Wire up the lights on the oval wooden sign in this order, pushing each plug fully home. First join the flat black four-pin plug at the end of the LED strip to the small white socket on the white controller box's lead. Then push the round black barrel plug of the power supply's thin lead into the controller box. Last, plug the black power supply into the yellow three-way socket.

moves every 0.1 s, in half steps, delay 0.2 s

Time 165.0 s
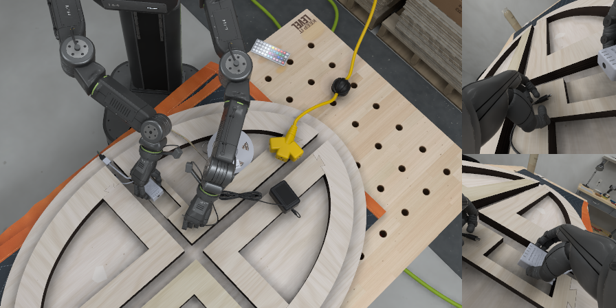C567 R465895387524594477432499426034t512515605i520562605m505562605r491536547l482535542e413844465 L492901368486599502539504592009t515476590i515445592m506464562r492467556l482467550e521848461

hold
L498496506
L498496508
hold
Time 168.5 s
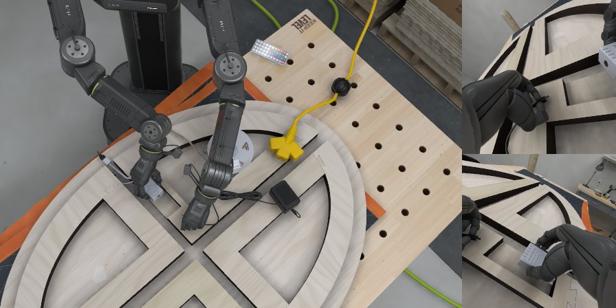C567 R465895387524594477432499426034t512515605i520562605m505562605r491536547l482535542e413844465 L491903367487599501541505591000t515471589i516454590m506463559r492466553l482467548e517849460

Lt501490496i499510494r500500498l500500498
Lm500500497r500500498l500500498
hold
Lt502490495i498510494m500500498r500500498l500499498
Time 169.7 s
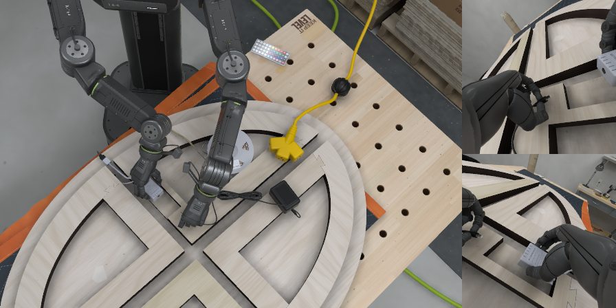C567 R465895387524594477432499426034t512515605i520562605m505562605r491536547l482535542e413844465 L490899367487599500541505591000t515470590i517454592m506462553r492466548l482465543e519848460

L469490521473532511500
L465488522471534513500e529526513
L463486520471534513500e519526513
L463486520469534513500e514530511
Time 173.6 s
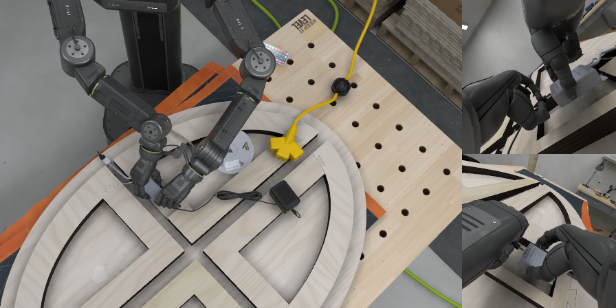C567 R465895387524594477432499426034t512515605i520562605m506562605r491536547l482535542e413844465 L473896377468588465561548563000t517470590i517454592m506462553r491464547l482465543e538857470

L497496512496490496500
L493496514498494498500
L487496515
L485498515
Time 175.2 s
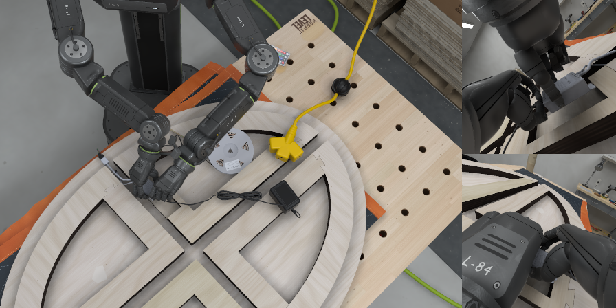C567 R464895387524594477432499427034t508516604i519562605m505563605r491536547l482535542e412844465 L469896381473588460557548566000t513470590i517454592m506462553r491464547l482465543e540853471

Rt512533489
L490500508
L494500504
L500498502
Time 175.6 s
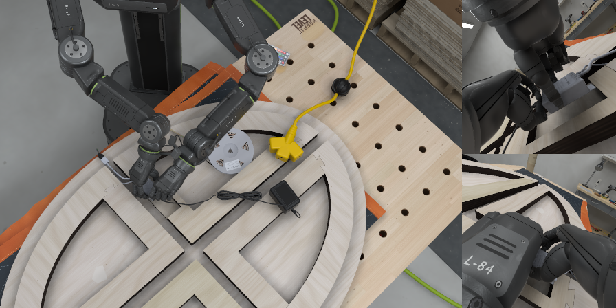C567 R464895387524594477432499427034t509515604i519562605m504562605r491536547l482535542e412844465 L469896381472588460557548566000t513470590i517454592m506462553r491464547l482465543e540853471

L504498498
L506498498
Rm500484494
hold
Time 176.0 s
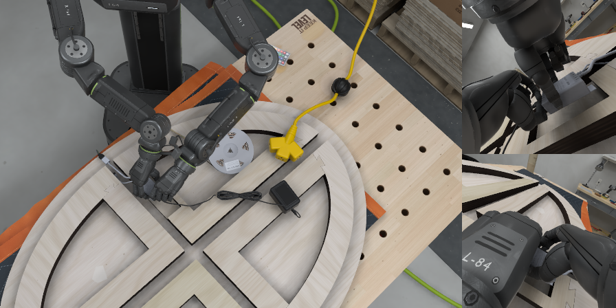C567 R464895387524594477432499427034t512515605i519562605m504561605r491536547l482535542e412844465 L469896381472588461558548566000t514470590i517454592m506462553r491464547l482465543e540852470

hold
L496498504t505489494
hold
hold
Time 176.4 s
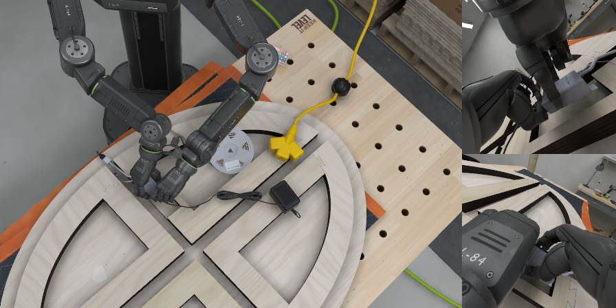C567 R465895387524594477432499426034t515515605i520562605m504561605r491536547l482535542e413844465 L470896380472588461558548566000t515470590i517454592m506462553r491464547l482465543e540851470

hold
Rt504534488m500486495
L498498504
hold
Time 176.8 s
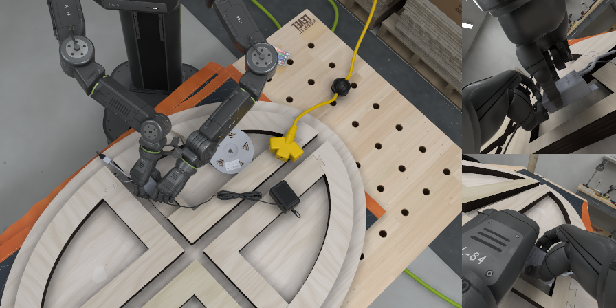C567 R465895387524594477432499426034t515515605i520562605m504561605r491536547l482535542e413844465 L470896380472588461558548566000t515470590i517454592m506462553r491464547l482465543e540851470

L500496502
hold
L500498502
hold
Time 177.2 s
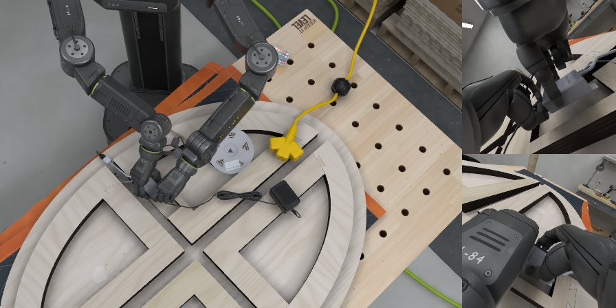C567 R465895387524594477432499426034t514515605i520562605m504561605r491536547l482535542e413844465 L471896380472588461558548566000t516470590i517454592m506462553r491464547l482465543e540850470

Rt503533488i498484496 L498498504
hold
hold
hold
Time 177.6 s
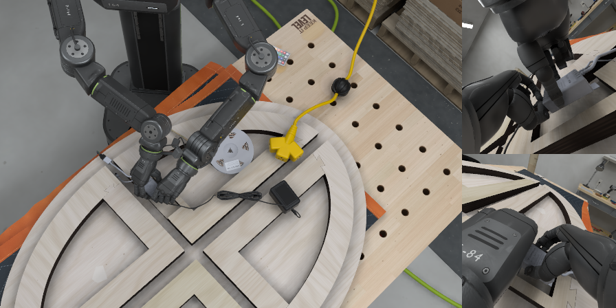C567 R465895387524594477432499426034t514515605i520562605m504561605r491536547l482535542e413844465 L471896379472588461558548566000t517470590i517454592m506462553r491464547l482465543e540850470

hold
L496498506
Rt502533489 L496498508
hold
hold
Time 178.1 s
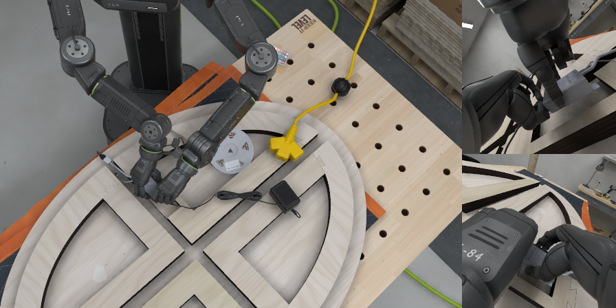C567 R465895387524594477432499426034t514515604i519562605m504561605r491536547l482535542e413844465 L471896379472588461558548566000t517470590i517454592m506462553r491464547l482465543e540850470

hold
hold
L498498504
hold
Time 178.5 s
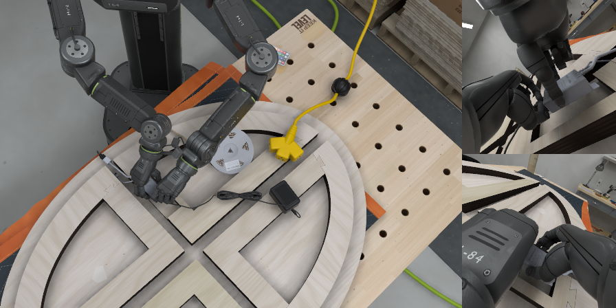C567 R465895387524594477432499426034t513515604i519562605m504561605r491536547l482535542e413844465 L471896380472588461558548566000t517470590i517454592m506462553r491464547l482465543e540850470

L500498502e494488494
hold
hold
Rt502533489m501485495
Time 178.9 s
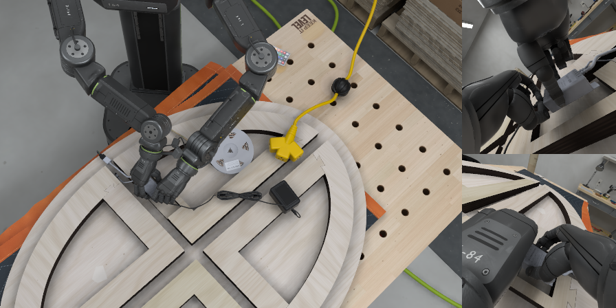C567 R465895387524594477432499426034t513515604i519562605m504561605r491536547l482535542e413844465 L471896379472588461558548566000t517470590i517454592m506462553r491464547l482465543e540850470

hold
hold
hold
hold
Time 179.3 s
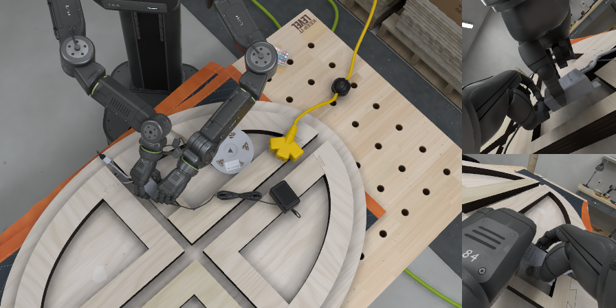C567 R465895387524594477432499426034t512515604i519562605m506561605r491536547l482535542e413844465 L471896379472588461558548566000t517470590i517454592m506462553r491464547l482465543e539849470

L508496494e492494494
L523496483e492502496
L535496476504496500500
L541498474508492500500
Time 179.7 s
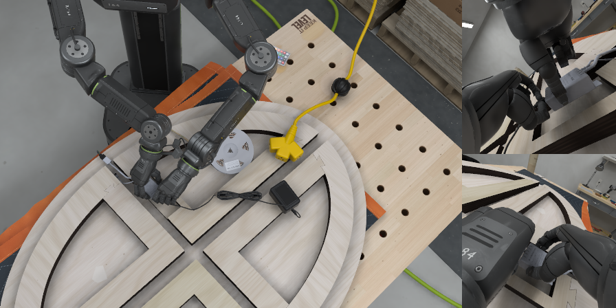C567 R465895387524594477432499426034t512515604i519562605m506561605r491536547l482535542e413844465 L472896378472588461558548566000t517470590i517454592m506462553r491464547l482465543e539848469

L551502472512486499500
L561504471516484499500
L568504467518482497500
L568506467520480497500
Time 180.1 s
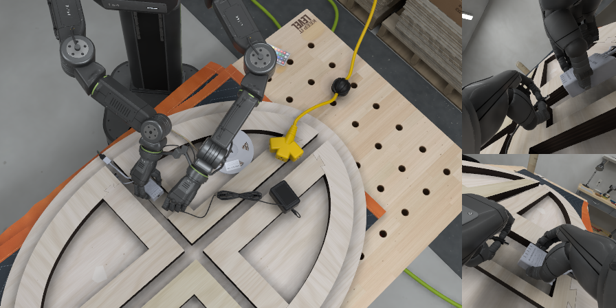C567 R465895387524594477432499426034t512515604i519562605m506561605r491536547l482535542e413844465 L480896373474590464554544571000t517470590i517454592m506462553r491464547l482465543e539850469

L557504473522478497500
L543504480524476497500
L527502487528472497500
L514502493530470497500
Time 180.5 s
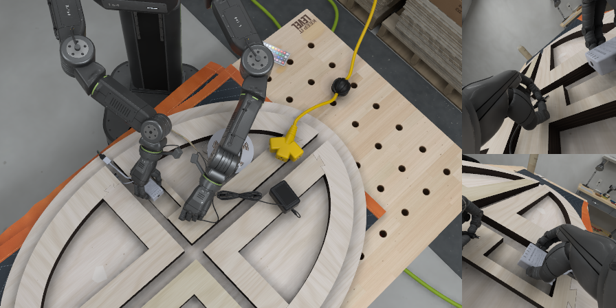C567 R465895387524594477432499426034t512515604i519562605m506561605r491536547l482535542e413844465 L491898368479594473546534582000t517470590i517454592m506462553r491464547l482465543e536850468

L504502494532468497500
L500502498532468495500
L498504498532470495500
L498502500528472495500
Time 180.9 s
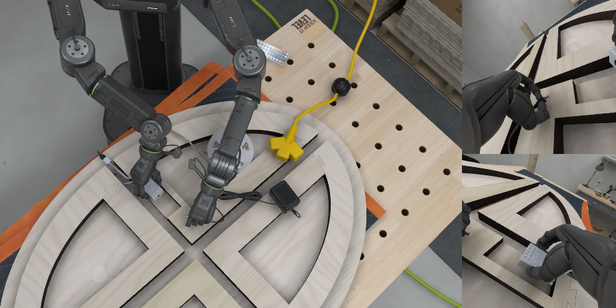C567 R465895387524594477432499427034t512515604i519562605m506561605r491536547l482535542e413844465 L494899366483598487531518593000t517470590i517454592m506462553r491464547l482465543e531846465

L498504502522478497500
L498504504514484497500
L498510504
L498512506
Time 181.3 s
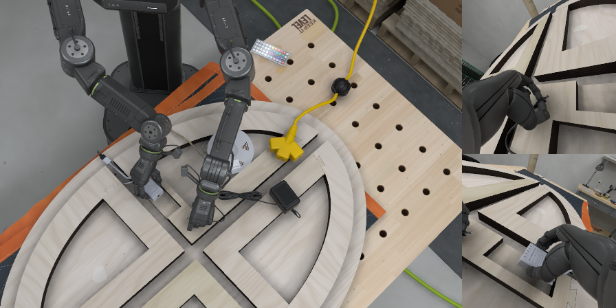C567 R465895387524594477432499426034t512515604i519562605m506561605r491536547l482535542e413844465 L494900366485599499518503598000t517470590i517454592m506462553r491464547l482465543e522844461

L498510506
hold
hold
hold
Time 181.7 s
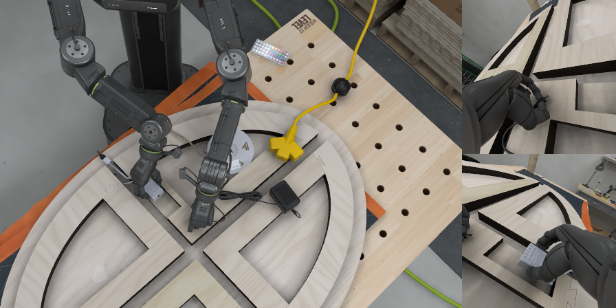C567 R465895387524594477432499426034t512515604i519562605m506561605r491536547l482535542e413844465 L494902366486599502515500599000t517470590i517454592m506462553r491464547l482465543e520845461

Lt501494498i500506497
L498500504t500501500i500501500
Li500499500
Lt500502500i500498500
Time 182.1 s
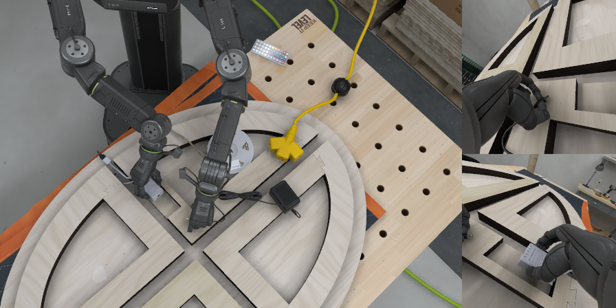C567 R465895387524594477432499427034t512515604i519562605m506561605r491536547l482535542e413844465 L494902366486599502515500599000t517471590i517454592m506462553r491464547l482465543e520845461

Lt500502500i500498500
Lt500503500i500497500
Lt499505500i499494499m500501503r500500502l500501503
L498498506t499503500i499494500m500501506r500501503
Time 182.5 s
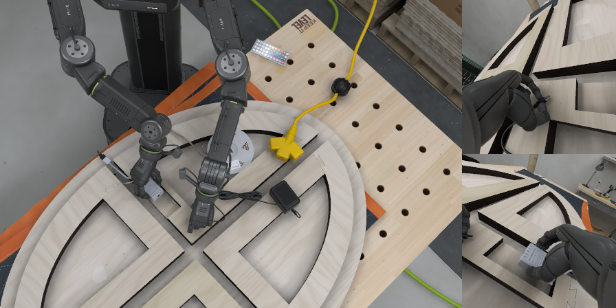C567 R465895387524594477432499426034t512515604i519562605m506561605r491536547l482535542e413844465 L494903366486599502515500599003t517473590i517452592m506462553r491464547l482465543e519846460

Lt498500500i498496500m500501506l500502505
Lm500500505r500501505l500501503
Lm500500504r500501504l500500503
Li499500500r500500503l501500501
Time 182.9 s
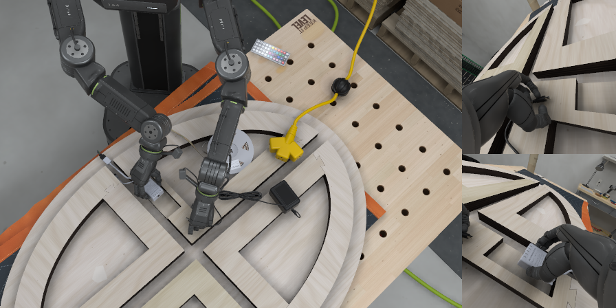C567 R465895387524594477432499426034t512515604i519562605m506561605r491536547l482535542e413844465 L494903366486599502515500599009t516476590i516446592m506464558r492465550l482466546e520846460

Lr500500502l501500501
Ll501500501
Rt504533489i499484497m499484494
Lr500500501l500500501
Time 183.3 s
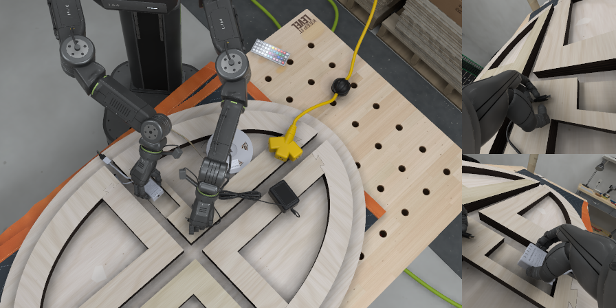C567 R465895387524594477432499427034t512515604i519562605m506561605r491536547l482535542e413844465 L494903366486599502515500599008t515475590i515446592m506464562r492466554l482467549e520846460

hold
hold
hold
hold
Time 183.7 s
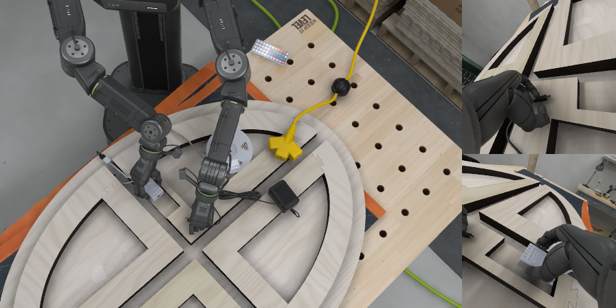C567 R465895387524594477432499426034t513515604i520562606m505561605r491536547l482535542e413844465 L494903366486599502515500599007t515475590i515446592m506464562r492466555l482467550e520846460

hold
Li499500500
hold
hold
hold
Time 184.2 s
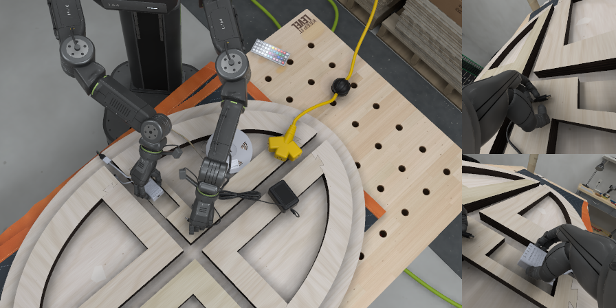C567 R465895387524594477432499426034t513515604i520562606m505561605r491536547l482535542e413844465 L494903366486599502515500599007t515475590i515446592m506464562r492466555l482467550e520846460

hold
hold
L498494506
L498492506
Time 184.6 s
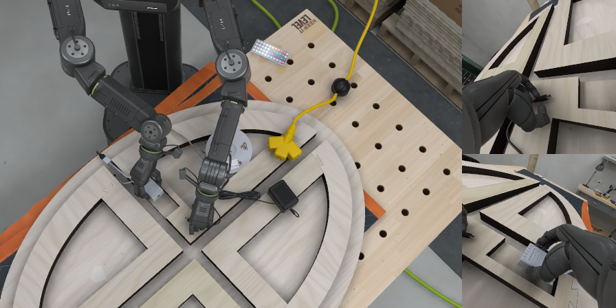C567 R465895387524594477432499426034t513515604i520562606m505561605r491536547l482535542e413844465 L494903366486599502515500599007t515475590i515446592m506464562r492466555l482467550e520846460

hold
Li500501500
Li500501500
Li500501500
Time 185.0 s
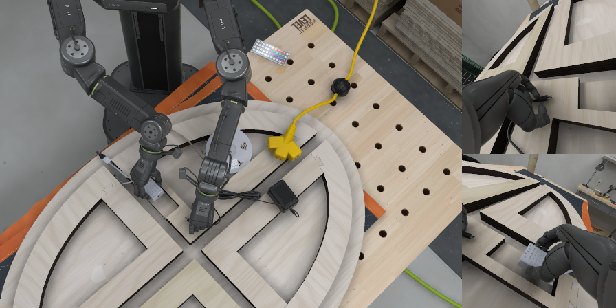C567 R465895387524594477432499426034t513515604i520562606m505561605r491536547l482535542e413844465 L494902366486599502515500599008t515475590i515446592m506464562r492466555l482467550e520845461

Li500499500
Li500499500
hold
hold
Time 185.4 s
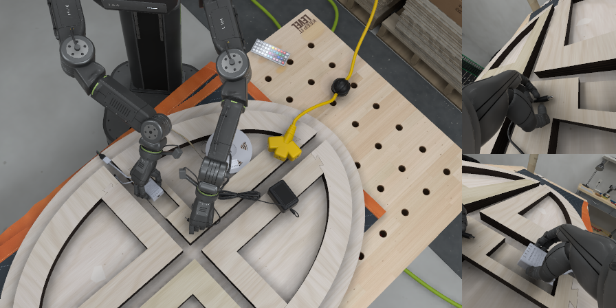C567 R465895387524594477432499426034t513515604i520562606m505561605r491536547l482535542e413844465 L494902366486599502515500599007t515475590i515447592m506464562r492466555l482467550e520845461

hold
L498496504496510498500
L496494504492522494500
L496496504486532491500e498506500
